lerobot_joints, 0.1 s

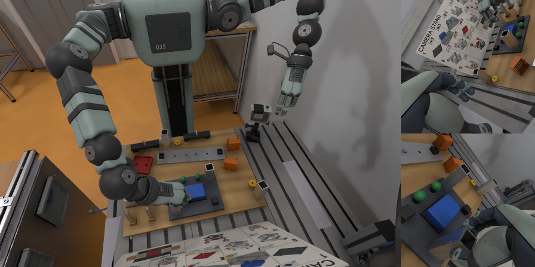R joints 98 10 39 49 5 -53 -98, 607 -67 89, 0 0 -100, 0 100 0, 21, tips 13 23 104, 20 56 105, 5 56 105, -8 36 47. L joints 171 66 11 126 40 -8 -68, 434 295 225, 1 1 -100, -87 50 -1, 45, tips 13 -10 104, 20 -68 105, 5 -68 105, -8 -34 56. Torso joints 744. Base. Camera 844 -40 635, -65 13 -75, 20 98 0
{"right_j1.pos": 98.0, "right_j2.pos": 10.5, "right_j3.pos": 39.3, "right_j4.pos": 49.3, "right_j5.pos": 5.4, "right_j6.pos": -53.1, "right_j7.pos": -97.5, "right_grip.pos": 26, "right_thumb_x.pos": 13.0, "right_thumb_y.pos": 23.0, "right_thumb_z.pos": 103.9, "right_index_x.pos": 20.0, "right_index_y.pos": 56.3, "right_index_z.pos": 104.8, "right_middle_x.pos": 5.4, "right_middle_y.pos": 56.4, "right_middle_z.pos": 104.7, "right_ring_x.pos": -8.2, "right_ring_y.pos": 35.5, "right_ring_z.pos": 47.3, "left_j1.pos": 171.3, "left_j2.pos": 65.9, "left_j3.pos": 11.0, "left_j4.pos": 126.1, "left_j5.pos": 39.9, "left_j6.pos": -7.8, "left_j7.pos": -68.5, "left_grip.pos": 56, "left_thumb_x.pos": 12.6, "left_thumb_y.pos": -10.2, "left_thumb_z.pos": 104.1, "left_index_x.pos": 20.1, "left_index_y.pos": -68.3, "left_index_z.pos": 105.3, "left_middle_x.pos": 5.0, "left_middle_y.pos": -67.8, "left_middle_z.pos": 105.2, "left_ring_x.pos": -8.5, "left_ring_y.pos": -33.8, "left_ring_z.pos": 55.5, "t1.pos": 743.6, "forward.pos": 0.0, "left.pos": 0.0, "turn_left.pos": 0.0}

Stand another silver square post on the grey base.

{"right_j1.pos": 98.1, "right_j2.pos": 10.2, "right_j3.pos": 39.0, "right_j4.pos": 49.1, "right_j5.pos": 5.6, "right_j6.pos": -53.2, "right_j7.pos": -97.5, "right_grip.pos": 8, "right_thumb_x.pos": 13.0, "right_thumb_y.pos": 29.0, "right_thumb_z.pos": 102.9, "right_index_x.pos": 20.0, "right_index_y.pos": 53.2, "right_index_z.pos": 104.9, "right_middle_x.pos": 5.4, "right_middle_y.pos": 53.4, "right_middle_z.pos": 104.7, "right_ring_x.pos": -8.2, "right_ring_y.pos": 35.5, "right_ring_z.pos": 47.2, "left_j1.pos": 161.2, "left_j2.pos": 60.6, "left_j3.pos": 16.2, "left_j4.pos": 123.7, "left_j5.pos": 34.8, "left_j6.pos": -4.6, "left_j7.pos": -63.6, "left_grip.pos": 52, "left_thumb_x.pos": 12.6, "left_thumb_y.pos": -13.2, "left_thumb_z.pos": 104.1, "left_index_x.pos": 19.7, "left_index_y.pos": -67.5, "left_index_z.pos": 105.3, "left_middle_x.pos": 4.9, "left_middle_y.pos": -67.7, "left_middle_z.pos": 105.2, "left_ring_x.pos": -8.5, "left_ring_y.pos": -33.8, "left_ring_z.pos": 55.6, "t1.pos": 743.6, "forward.pos": 0.0, "left.pos": 0.0, "turn_left.pos": 0.0}
